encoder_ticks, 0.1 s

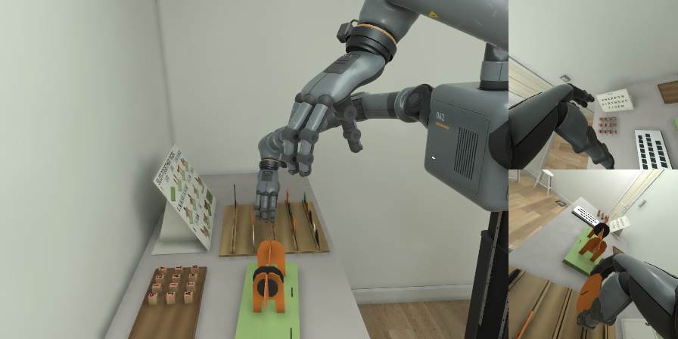R joints 29 78 -40 103 109 -55 -55, 527 -305 133, 1 0 -100, 33 95 0, 72, tips 16 3 124, 28 91 124, 6 90 125, -16 85 121. L joints 99 96 -66 95 -95 91 -134, 539 333 533, 0 0 -100, -91 -42 0, 96, tips 17 13 122, 29 -106 123, 6 -107 125, -18 -107 121. Torso joints 771. Base. Camera 686 844 701, -9 -94 -34, -99 11 -4
2380,2937,1595,3215,3285,1421,1426,72,16,3,124,28,91,124,6,90,125,-16,85,121,3179,3136,1297,3130,969,3086,518,96,17,13,122,29,-106,123,6,-107,125,-18,-107,121,771,0,0,2048

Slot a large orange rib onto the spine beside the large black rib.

2386,2995,1609,3292,3248,1474,1598,57,17,6,124,28,88,125,6,90,125,-16,85,121,3179,3135,1296,3129,969,3086,518,96,17,13,122,29,-106,123,6,-107,125,-18,-107,121,771,0,0,2048
